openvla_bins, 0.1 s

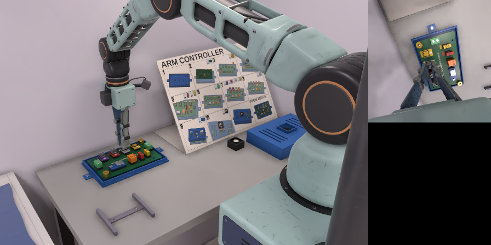R -183 52 1102, 1 90 44, 59 35 -73, 13. Base. Camera 598, -1 -89 -45

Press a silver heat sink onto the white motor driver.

128 129 129 128 128 128 0 128 128 128
